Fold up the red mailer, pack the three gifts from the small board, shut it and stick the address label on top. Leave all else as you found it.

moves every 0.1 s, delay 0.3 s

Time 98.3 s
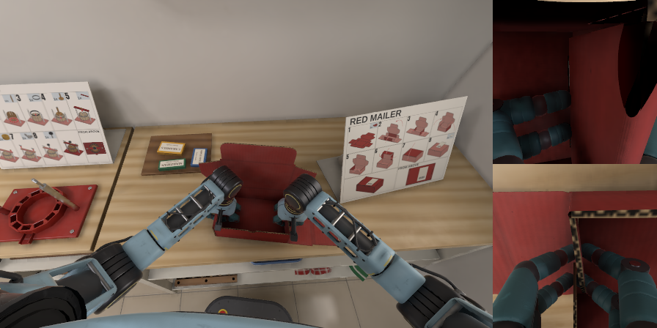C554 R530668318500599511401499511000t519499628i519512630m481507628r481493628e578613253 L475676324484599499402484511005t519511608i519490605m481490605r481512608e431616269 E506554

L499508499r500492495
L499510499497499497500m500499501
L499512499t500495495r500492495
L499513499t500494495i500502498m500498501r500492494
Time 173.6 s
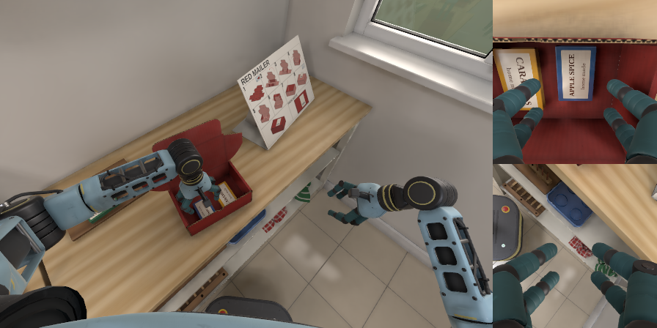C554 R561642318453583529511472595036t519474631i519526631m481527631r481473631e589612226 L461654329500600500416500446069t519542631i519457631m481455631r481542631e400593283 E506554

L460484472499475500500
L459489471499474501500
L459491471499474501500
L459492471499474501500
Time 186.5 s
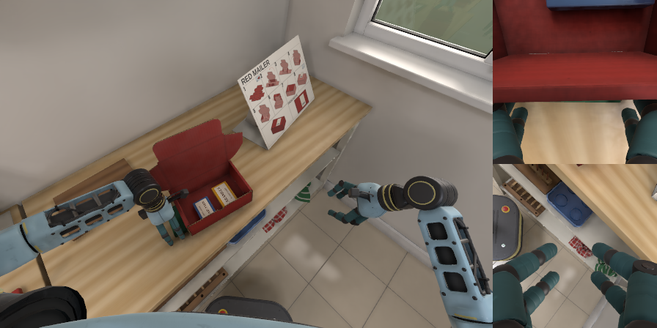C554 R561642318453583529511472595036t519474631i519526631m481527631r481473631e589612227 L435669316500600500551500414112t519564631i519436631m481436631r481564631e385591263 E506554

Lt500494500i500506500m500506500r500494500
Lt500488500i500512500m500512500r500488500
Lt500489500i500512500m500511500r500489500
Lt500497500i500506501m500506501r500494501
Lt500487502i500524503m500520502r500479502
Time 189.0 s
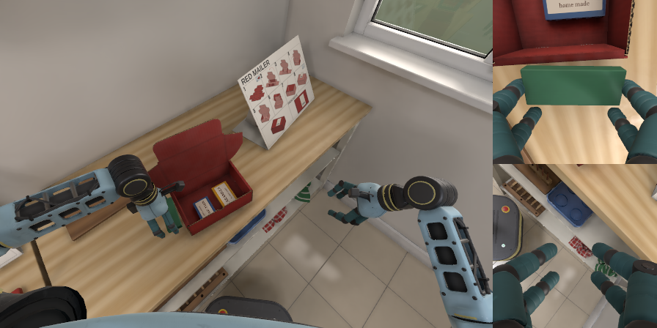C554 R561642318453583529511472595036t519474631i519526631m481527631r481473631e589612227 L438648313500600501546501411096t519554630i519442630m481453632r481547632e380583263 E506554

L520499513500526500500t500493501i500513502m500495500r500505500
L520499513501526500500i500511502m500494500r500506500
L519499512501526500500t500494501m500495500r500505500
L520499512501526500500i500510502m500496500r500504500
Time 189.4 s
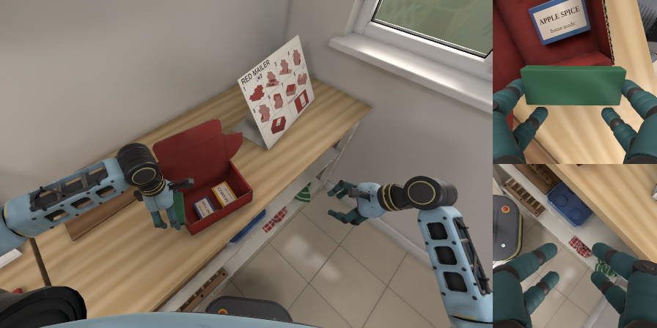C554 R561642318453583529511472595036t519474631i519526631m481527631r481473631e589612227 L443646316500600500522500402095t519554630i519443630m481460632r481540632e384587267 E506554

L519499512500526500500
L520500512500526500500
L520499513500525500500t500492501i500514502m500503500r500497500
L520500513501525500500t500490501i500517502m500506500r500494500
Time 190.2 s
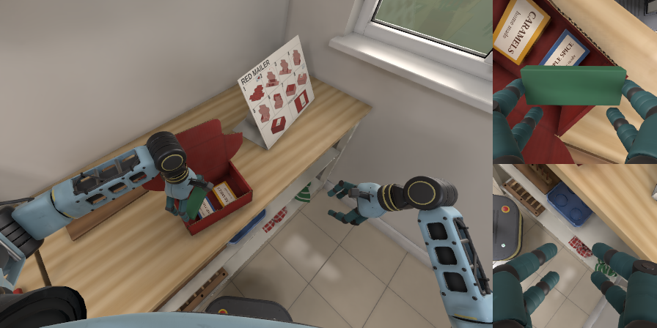C554 R561642318453583529511472595036t519474631i519526631m481527631r481473631e589612226 L455646324500600500467500405095t519554630i519443630m481455632r481545632e395592278 E506554

L520500512501526500500t500494501i500511502m500495500r500505500e516498518
L520499512501526500500i500510502
L519501513501525500500t500494501i500510501m500496499r500503499
L517512511500523500500m500498499
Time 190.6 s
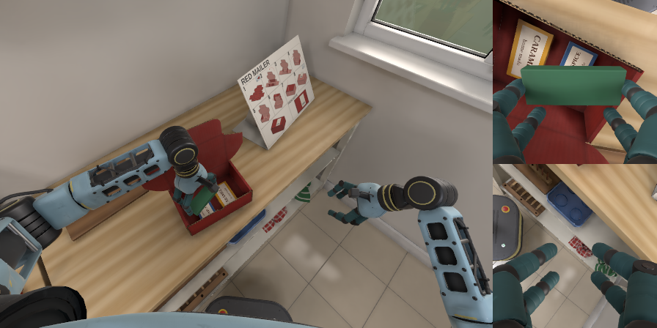C554 R561642318453583529511472595036t519474631i519526631m481527631r481473631e589612226 L461646328500600499443500418095t519554630i519443630m481457632r481543632e400593283 E506554

L514527510500520500500t500493501i500513502m500501500r500499500
L510544506i500512502
L505552503501508499500t500494501i500511502m500501500r500500501
L502546500501503499500i500510502m500499500r500501500
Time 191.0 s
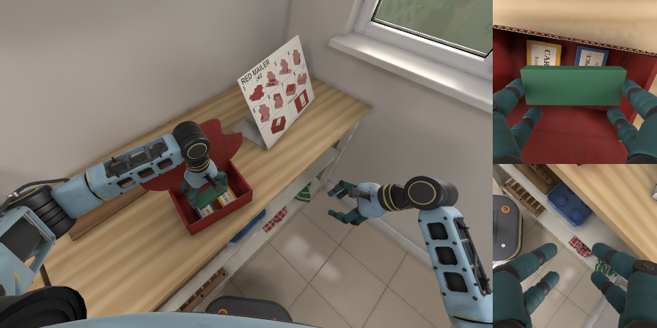C554 R561642318453583529511472595036t519474631i519526631m481527631r481473631e589612226 L467646332500600500423500437096t519554630i519442630m481453631r481547631e405592288 E506554

L499533498m500498500r500502500
L499518498
L499508498i500511502m500500499r500499500
Lt500492501i500514502m500503500r500497500
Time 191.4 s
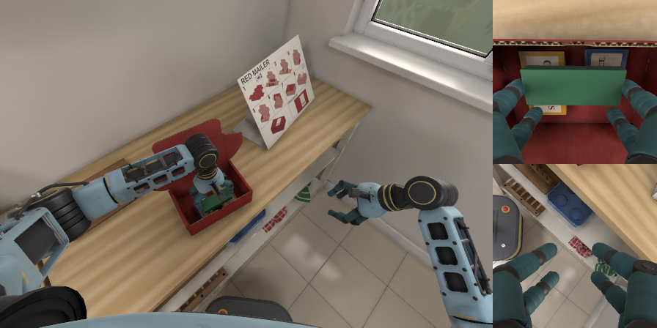C554 R561642318453583529511472595036t519474631i519526631m481527631r481473631e589612226 L470660334500600499416499446096t519554630i519443630m481454632r481546632e409596288 E506554

Lt500491501i500515502m500505500r500495500
Lt500492501i500514502m500503501r500497500
Lt500493501i500512502m500499500r500501500
Li500511502
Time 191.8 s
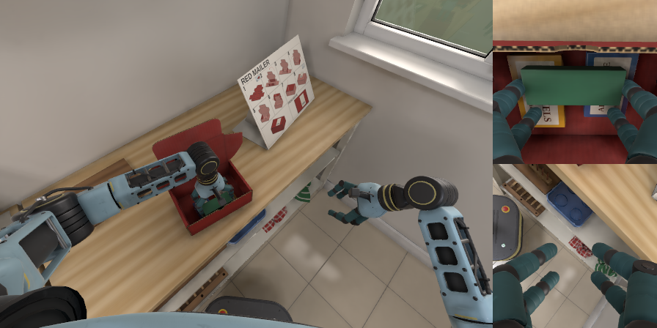C554 R561642318453583529511472595036t519474631i519526631m481527631r481473631e589612226 L470665334500600500416500446096t519554630i519443630m481453631r481546632e410597287 E506554

Lt500494501m500497500r500503500
Li500510502m500497500r500503500
Lt500495501
L499499499t500494501
Lt500492501i500513502m500503500r500497500
Lt500489501i500518502m500507500r500493500
Lm500507500r500493500
Lt500491501i500516502m500503500r500497500
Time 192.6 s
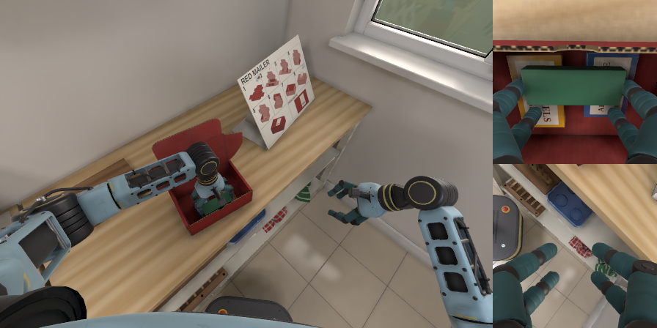C554 R561642318453583529511472595036t519474631i519526631m481527631r481473631e589612226 L470665334500600500416500446096t519555630i519443630m481453632r481547632e410597287 E506554

Lt500492501i500514502m500499500r500501500
R503496491 L500500499t500496501i500507501
R510490476500502500500 L500501499t500499500i500501500m500499500r500501500
R513488470 Lt500502500i500498500m500498500r500502500
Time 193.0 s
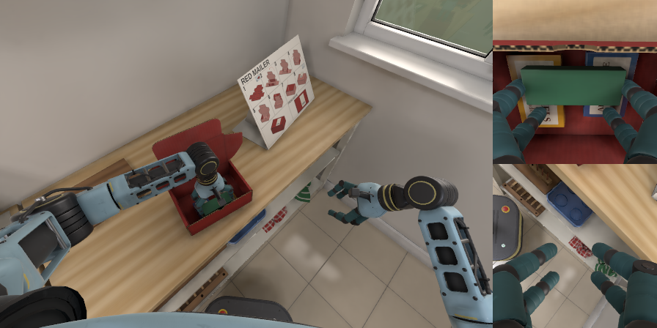C554 R561642318453583529511472595036t519474631i519526631m481527631r481473631e589612226 L469665334500600500416500446095t519554630i519443630m481458632r481541632e410597287 E506554

R510490475 Lt500504500i500496500m500496500r500504500
Lt500510500i500491500m500482500r500516500
L499500500t500507501i500492501r500517500
L499490501t500502501i500499501m500487499r500513499
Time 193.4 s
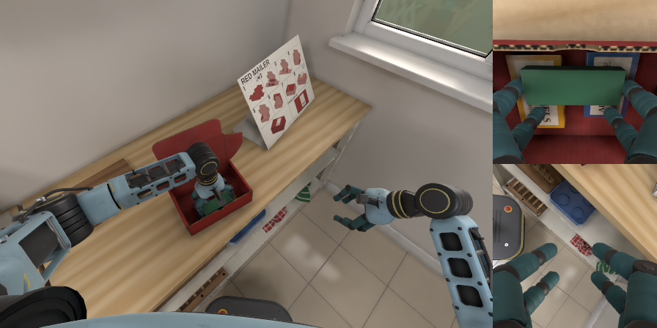C554 R564639312453583530512472595036t519474631i519526631m481527631r481473631e590611221 L470665334500600500416500446099t519556630i519440630m481457632r481543632e410597287 E506554

L499471500i500504501
L500453499t500498500r500503499
R500499498 L500442498i500503500
L502445492500504501500
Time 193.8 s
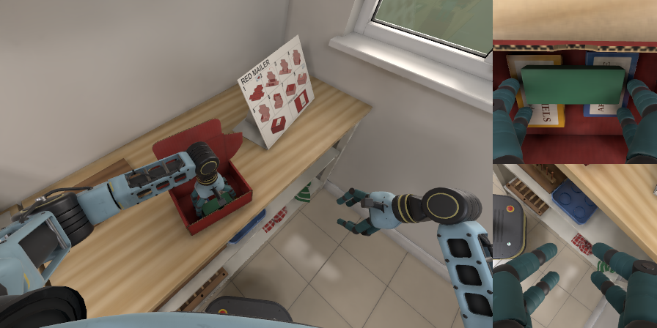C554 R564639310453583530512472595036t519474631i519526631m481527631r481473631e590610218 L469664334500600500416500446112t519563631i519434631m481440632r481559632e410597287 E506554

L504456483500510501500
L507472472499515501500
L509486465499519500500
L511494461499521500500
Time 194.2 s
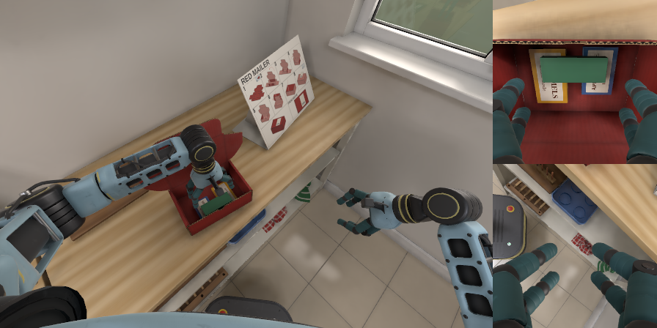C554 R564638310453583530512472595036t519474631i519526631m481527631r481473631e590610218 L470648333500600501415501448107t519562631i519438631m481439631r481561631e407593289 E506554

L511499460499522500500
L509500466499519500500
L506501477
L503500488
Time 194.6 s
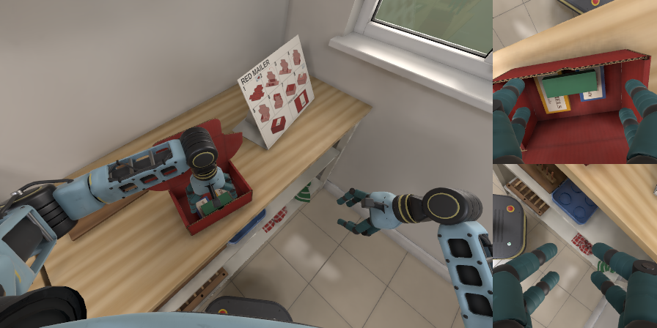C554 R564638310453583530512472595036t519474631i519526631m481527631r481473631e590610218 L473643323500600501406500465107t519562631i519438631m481439631r481561631e405592288 E506554

hold
hold
hold
hold
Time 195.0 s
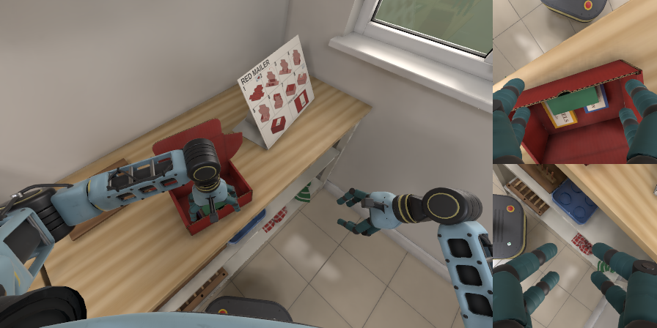C554 R564638310453583530512472595036t519474631i519526631m481527631r481473631e590610219 L474643316500600500402500478107t519562631i519438631m481439631r481561631e404593287 E506554

B501498506
B504494518
B507490531
B510486543
L501500500 B513483554
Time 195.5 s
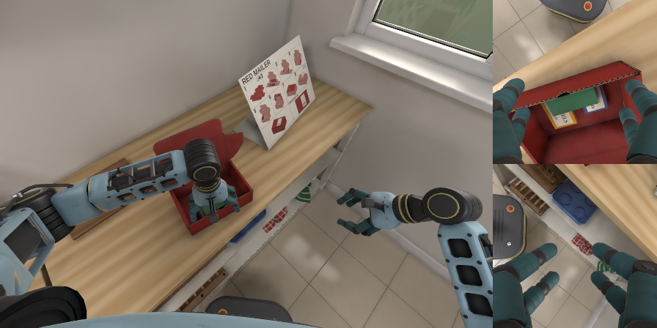C554 R565638310454583530512472595036t519474631i519526631m481527631r481473631e590610218 L475643316500600500402500478107t519562631i519438631m481439631r481561631e404593288 E506554

B516479564
B518477572
B519476577
B520475581
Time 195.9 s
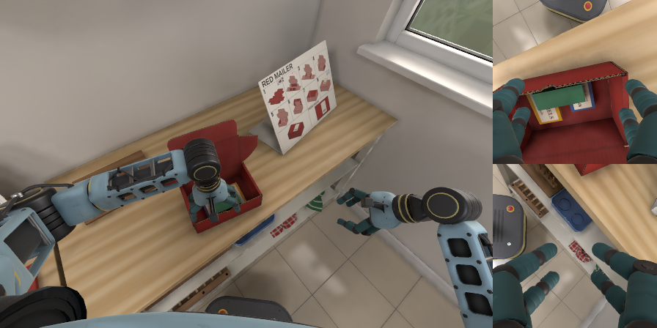C554 R565638310453583530512472595036t519474631i519526631m481527631r481473631e589610216 L475643317500600500402500478107t519562631i519438631m481439631r481561631e405593289 E506554

B520475582
B519475580
B518476576
B517478570
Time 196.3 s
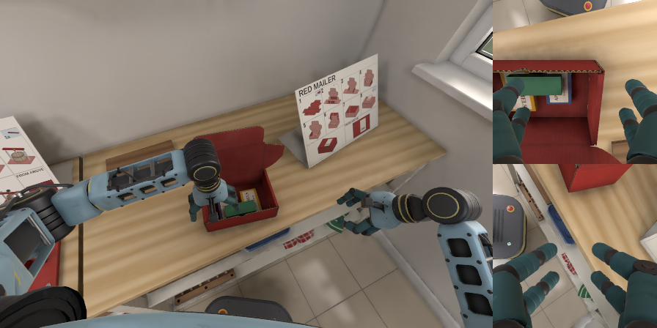C554 R564638310453583530512472595036t519474631i519526631m481527631r481473631e589610215 L475643316500600500402500478107t519562631i519438631m481439631r481561631e405593289 E506554

B516480563
B513483553
B510487542
B507491529
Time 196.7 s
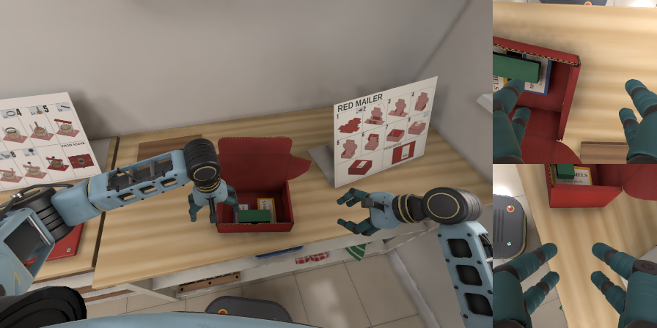C554 R564638310453583530512472595036t519474631i519526631m481527631r481473631e589610216 L474643316500600500402500478107t519562631i519438631m481439631r481561631e404593288 E506554

B504495516
hold
hold
hold
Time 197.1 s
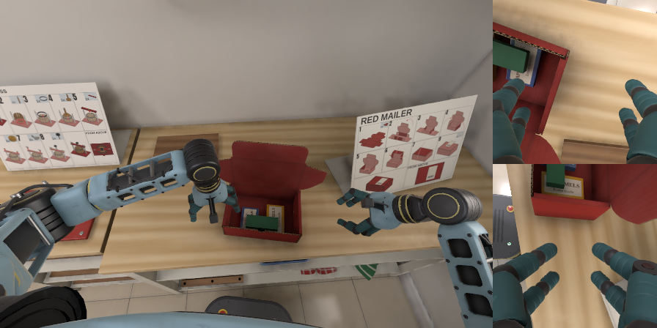C554 R564638309453583530512472595036t519474631i519526631m481527631r481473631e590610217 L474643316500600500402500478107t519562631i519438631m481439631r481561631e404593287 E506554

hold
hold
R501500511 L504500503500505500500t500488500i500512500m500511500r500488500
R502499523 L507500507500510500500
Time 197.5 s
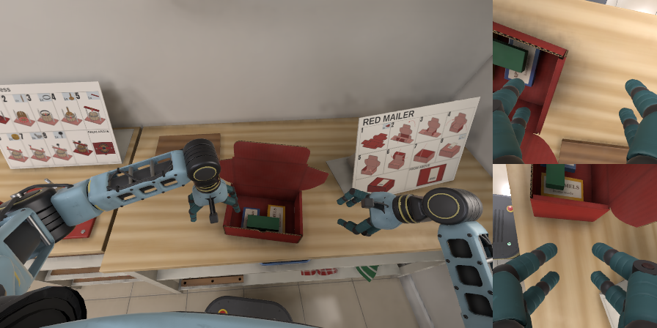C554 R565638310453583530512472595036t519474631i519526631m481527631r481473631e590610219 L475643316500600500402500478107t519562631i519438631m481439631r481561631e404593287 E506554

R503499534 L511501510500515500500t500489500i500512500m500511500r500489500
R503500536500501500500 L512501512500516500500t500489500i500511500m500510500r500489500
R502500527 L513501512501517500500t500488500i500512500m500511500r500489500
R501499515 L513501512501517500500t500489500i500512500m500511500r500489500
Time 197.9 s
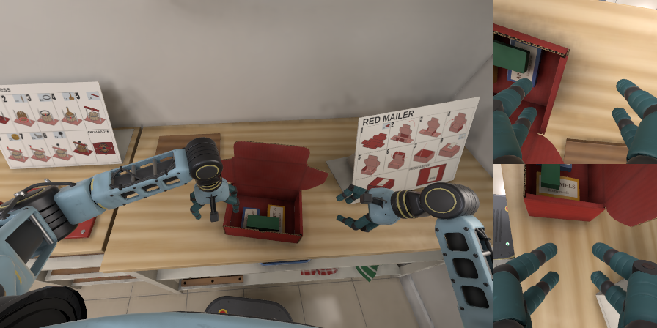C554 R565638314453583530512472595036t519474631i519526631m481527631r481473631e591610221 L476643318500600500401500484086t519551631i519448631m481448632r481551631e405593288 E506554

L512503510501516500500t500488500i500511500m500511500r500489500
L511505509501514500500t500488500i500512500m500511500r500489500
L508510506500510500500t500488500i500512500m500511500r500488500
L504513504500507500500t500495500i500511500m500512500r500489500
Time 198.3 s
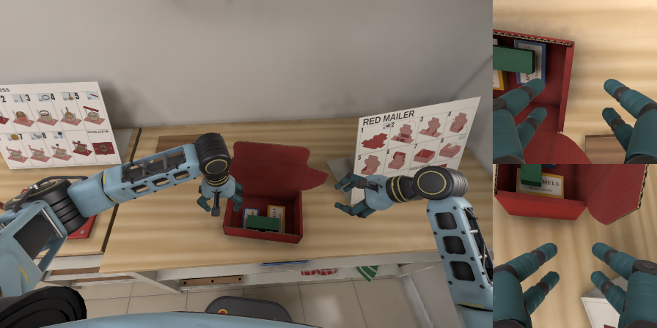C554 R566639322453583530513473595036t519474631i519526631m481527631r481473631e591611230 L480644321500600500400500502059t519537631i519461631m481460632r481539631e409592290 E506554

L502516502t500496500i500506500m500506500r500494500
L500517500i500504500m500506500r500495500
L499518499t500494499i500507498m500507498r500493498
L499518499t500499500i500501500m500502500r500498500
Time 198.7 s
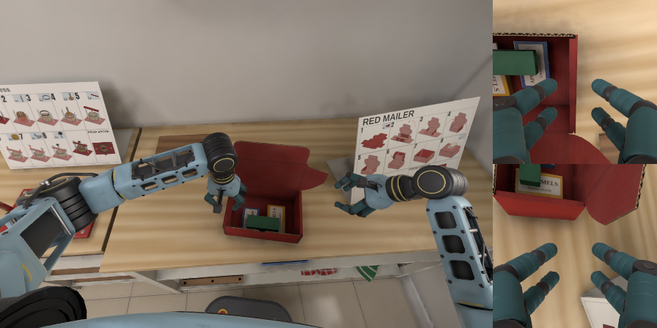C554 R566639322454583530513473595036t519474631i519526631m481527631r481473631e591611231 L482647324499600500401499513035t519525631i519474631m481473632r481526632e412592293 E506554

L499518499
L499518499m500499500r500502500
L499518499r500501500
L500517499
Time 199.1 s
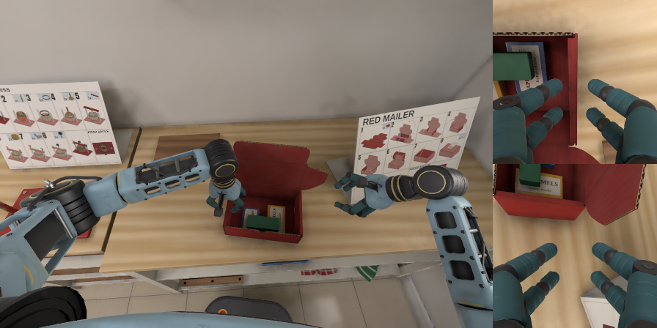C554 R566638322454583531513472595036t519474631i519526631m481527631r481473631e591611231 L483653324500600500401500514027t519522631i519479631m481478631r481522631e413594292 E506554

L500513499
hold
hold
hold
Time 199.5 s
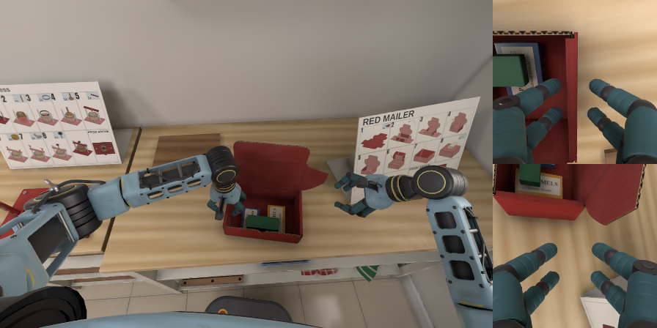C554 R566638322454583530513472595036t519474631i519526631m481527631r481473631e591611231 L482658324499600500401499514029t519523631i519477631m481477631r481523631e414595291 E506554

hold
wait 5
Le502507494
L500499499e508521482
Le515534470
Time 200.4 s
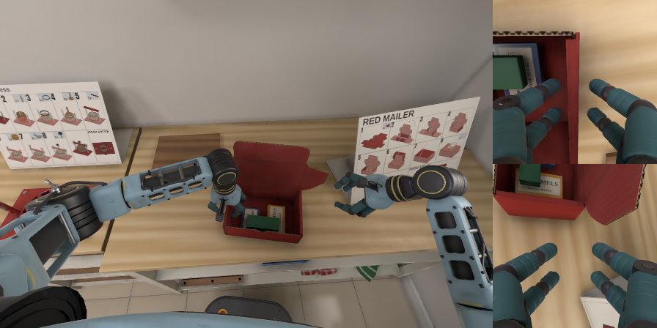C554 R566638322454583530513472595036t519474631i519526631m481527631r481473631e591611231 L483660324500600500401500514029t519523631i519477631m481477631r481523631e414596290 E506554

R499499499 Le523541461
L499500499e531542456
Le538539453
Le544534453
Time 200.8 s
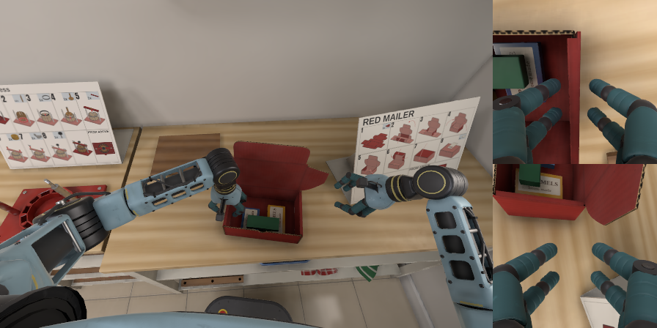C554 R566639322454583530513473595036t519474631i519526631m481527631r481473631e591611231 L483659324500600500401500514029t519523631i519477631m481477631r481523631e416601287 E506554

Le549528453
L498501498501499501500e553522456
Le543514466
hold
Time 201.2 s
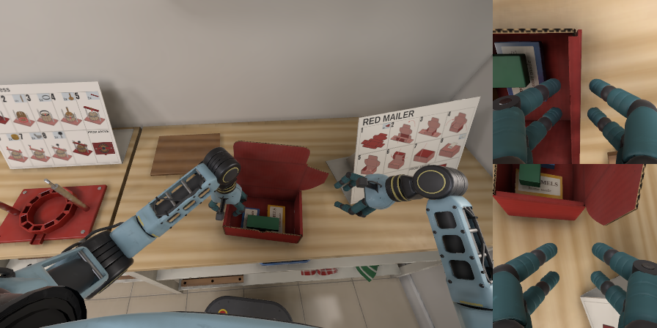C554 R566638322454583530513473595036t519474631i519526631m481527631r481473631e591611231 L483659324501600499401501514029t519523631i519477631m481477631r481523631e426613273 E506554

L498500498
hold
hold
hold
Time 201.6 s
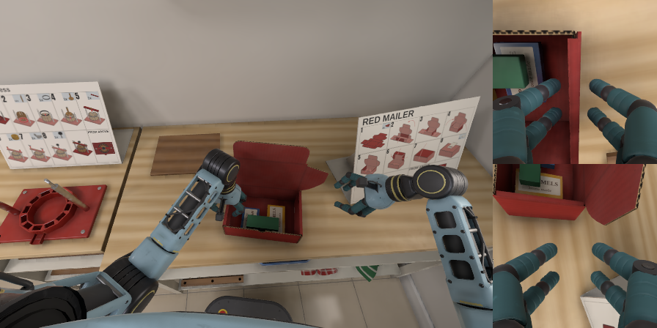C554 R565638322454583530513472595036t519474631i519526631m481527631r481473631e591611231 L483660324500600500401500514029t519523631i519477631m481477631r481523631e439618262 E506554

hold
L499500499t500494500i500506500m500505500r500495500
L499501499
L499502499t500494500i500506500m500505500r500495500
L499502499t500494500i500506500m500505500r500495500
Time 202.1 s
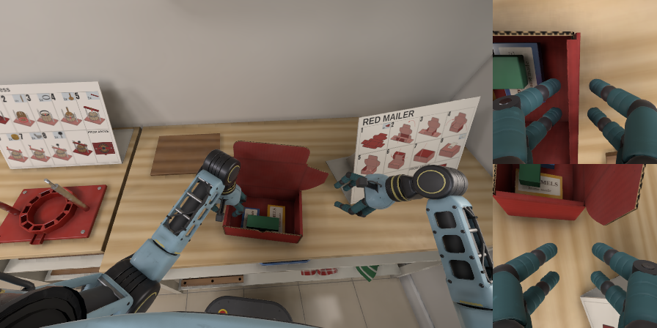C554 R565638322454583530513472595036t519474631i519526631m481527631r481473631e591611231 L482660324500600500401500513029t519523631i519477631m481477631r481523631e440618261 E506554

L499502499t500494500i500506500m500505500r500495500
L499502499t500494500i500506500m500505500r500495500
L499502499t500494500i500506500m500505500r500495500
L498503499t500494500i500500499m500505500r500495500
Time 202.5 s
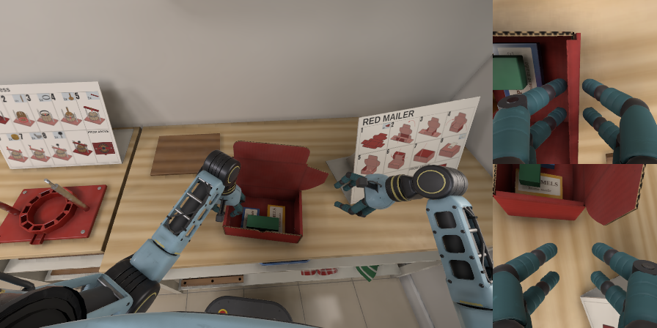C554 R565638322454583530513473595036t519474631i519526631m481527631r481473631e591611231 L482660324500600500401500513013t519514631i519485631m481484631r481517631e440618261 E506554

L498503499t500500499i500500499m500499500r500495500
L498504499500499500500t500500499m500499500r500495500
L499503499t500493497i500509497m500509497r500493497
Lt500482492i500525488m500525487r500479488
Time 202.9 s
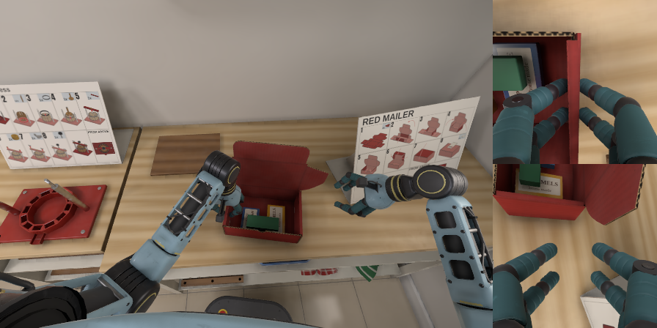C554 R565638322454583531513472595036t519474631i519526631m481527631r481473631e591611231 L482661324500600500401500514006t519509632i519487632m481487631r481511631e440618261 E506554

Lt500474485i500537476m500537476r500467476
Lt500472483i500539472m500539472r500464472
Lt500473483
Lr500465473
hold
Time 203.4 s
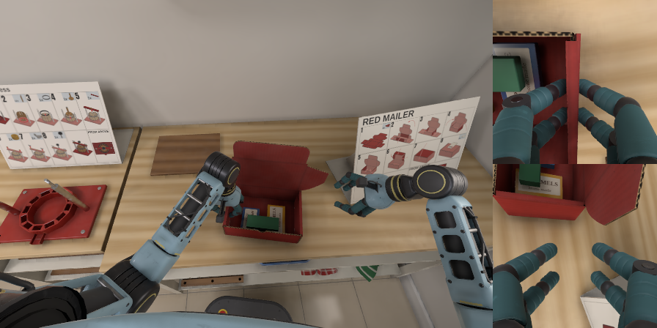C554 R565638322454583530513472595036t519474631i519526631m481527631r481473631e591611231 L482662324500600500401500513003t519507631i519489631m481489631r481508630e440619261 E506554

hold
R498499520503499501500
R497499541507498503500
R495499557509497505500
R491499559509497505500
R483499544505498506500
R476500525500498506500
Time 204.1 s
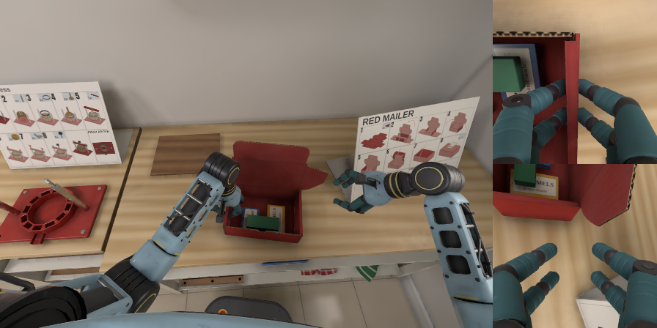C554 R565638327452582532513471595036t519474631i519526631m481527631r481473631e591611235 L482662324500600500401500513003t519507631i519489631m481489631r481508630e440619261 E506554

R477502502494498509500
R483504487489497512500
R487505478486497515500
R488506475485497517500
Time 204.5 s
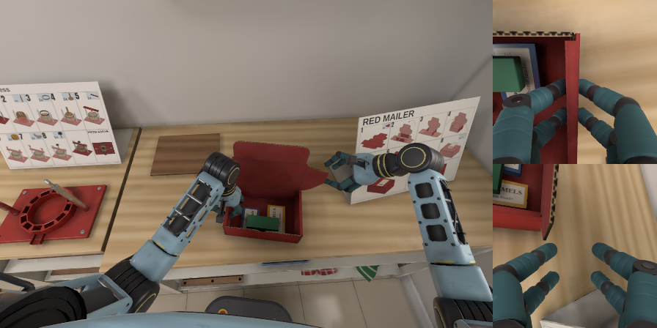C554 R561639342446577535512466593036t519474631i519526631m481527631r481474631e587611247 L482662323500600500401500513003t519507631i519489631m481489631r481508630e440619261 E506554

R487507475485497519500
R485507476486498520500
R482507477488498521500
R478506480490499522500
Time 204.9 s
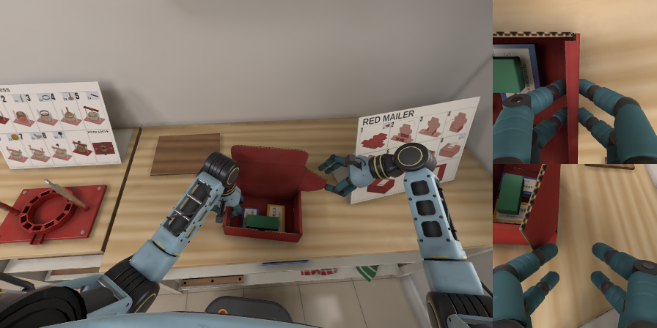C554 R557640337435572524513480597035t518475631i519526631m481527631r481474631e586611248 L482662324499600500401499513002t519507631i519489631m481489631r481508630e440619261 E506554

R473505486494499522500
R469504494498499521500t500498501 Lr500466474
R467503502500499515500t500497501
R467501509
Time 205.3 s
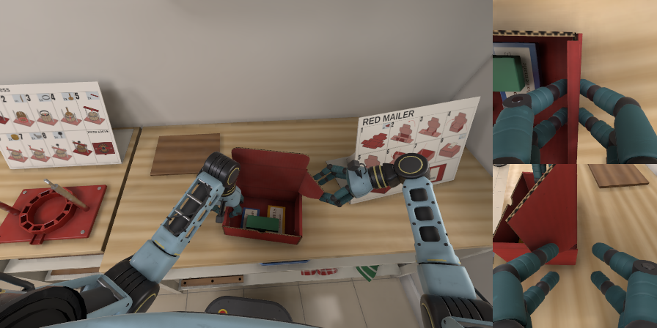C554 R551642330420558513513496599034t518475631i519526631m481527631r481474631e583613247 L482661323500600500401500513002t519508631i519489631m481489631r481507630e440619261 E506554

R466500511
R466500509
R474499506t501498500
hold
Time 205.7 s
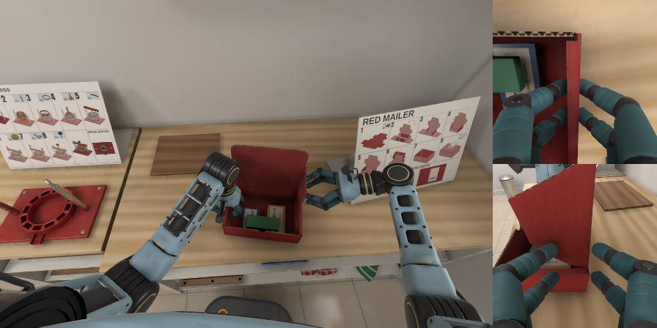C554 R542643330410543511512500599036t518474631i519526631m481527631r481474631e578615248 L482662324500600500401500513002t519507631i519489631m481489631r481508630e440619261 E506554

Rt501500500
Rt500501500
hold
hold
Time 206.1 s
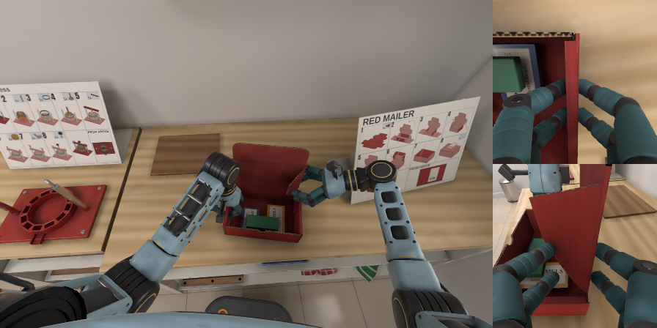C554 R534643332410542511512500599038t519472631i519526631m481527631r481474631e574615250 L482662324500600500401500513002t519507631i519489631m481489631r481508630e440619261 E506554

R499500502i500495500m500494500r500506500
R500500504
R500500506i500495500m500494500r500506500
R500500506i500495500m500494500r500506500
R500501505i500495500m500494500r500506500
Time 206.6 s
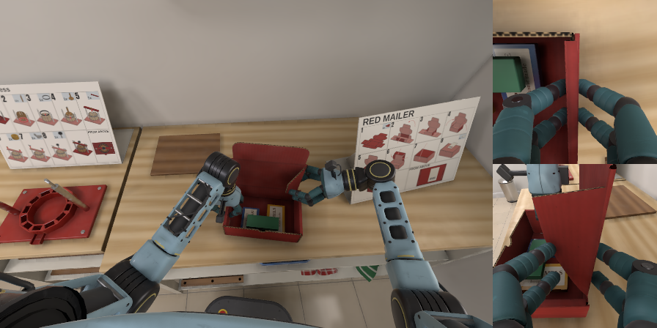C554 R533643333410542511512500599035t519473631i519524631m481524631r481476631e574615250 L482662324500600500401500513002t519507631i519489631m481489631r481508630e440619261 E506554

R500502503i500495500m500494500r500506500
R500503501i500495500m500494500r500506500
R500503500i500498500m500499500r500506500
Rt500507498i500492497m500490496r500509496
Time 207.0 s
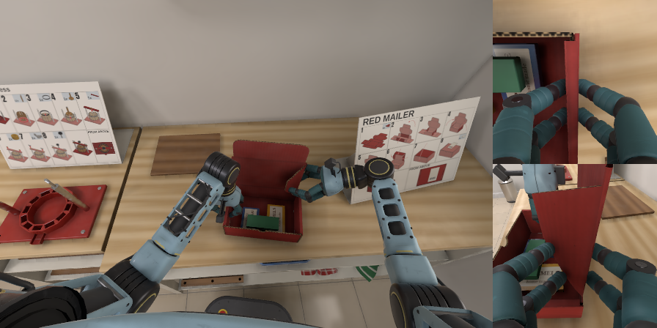C554 R534643335410542511512500599031t519471632i519519631m481518632r481483631e574615252 L482662324500600500401500513002t519507631i519489631m481489631r481508630e440619261 E506554

R499502499t500518494i500477489m500475487r500524487
R499501499t500526490i500464478m500463476r500535476
Rt500522490i500467477m500464474r500535474
Rt500514493i500476482m500470478r500533476 Lt500473482r500466475
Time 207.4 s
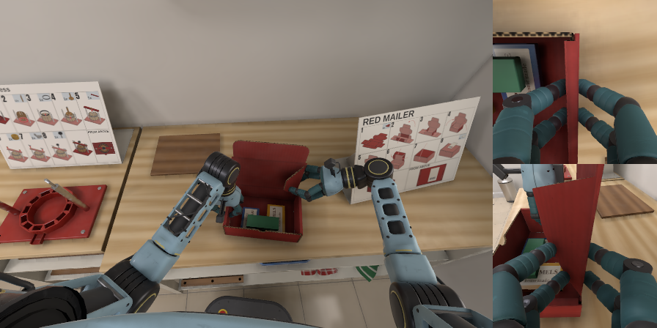C554 R534644335410542511512500599023t519475630i519514630m481514631r481488631e574615253 L482662324500600500401500513002t519507631i519489631m481489631r481508630e440619261 E506554

Ri500476483m500471479
Rt500513494
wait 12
R518496486500500498500t500507498i500487493m500484491r500518490 Li500539471r500467476
R535493476500500495500t500499500i500499500m500501500r500501500
R550489474499501488500t500498500i500502500m500502500r500498500
R556484481499500482500t500496500i500503499m500504500r500497499e530493486 Lm500540471r500469478
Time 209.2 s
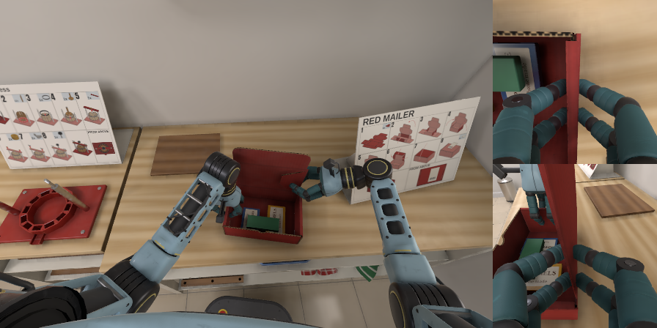C554 R533644335410542511512500599001t519487627i519504626m481506628r481492629e574615253 L482662323500600500401500513002t519507630i519489631m481489631r481507630e440619261 E506554

R542471490498500477500t500491502i500513501m500514502r500486501
R525456498499500474500t500492503i500516503m500515503r500486502
R510442502500501473500i500515503m500513502r500488501
R502435503501501473500t500497502m500508501r500493501e530476521
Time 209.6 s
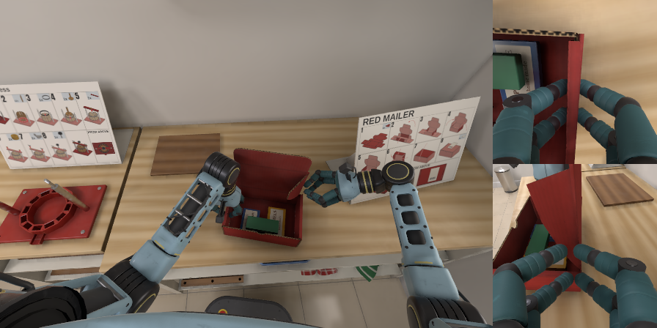C554 R545642329415551512513500599006t519484627i519506627m481508628r481490629e580614247 L482662324500600500401500514002t518507630i519489631m481488631r481507630e440619261 E506554

R499432504501501473500t500498501i500506501e539464528
R497431503501501473500t500498501i500503501m500503501e544452534
R495433503501502473500i500502501e541444540
R489436504501502474500e531440546
